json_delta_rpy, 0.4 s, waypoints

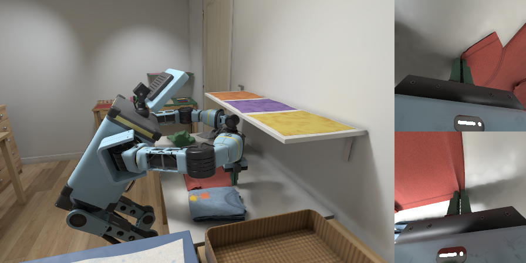R 551 -251 15, 1 1 -100, 100 -6 1, 4. L 664 64 14, 1 0 -100, -98 -19 -1, 4. Base. Camera 169 -1121 598, 22 92 -33, 97 -23 -1

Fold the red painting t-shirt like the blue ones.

{"right": {"position": {"x": -2.7, "y": 0.2, "z": -3.0}, "rotation": {"roll": 0.0, "pitch": 0.3, "yaw": -0.3}, "grip": 0.05}, "left": {"position": {"x": -0.3, "y": -0.3, "z": -2.9}, "rotation": {"roll": 0.4, "pitch": 0.0, "yaw": -0.2}, "grip": 0.05}, "base": {"forward": 0.3, "left": -0.1, "turn_left": 0.0}}
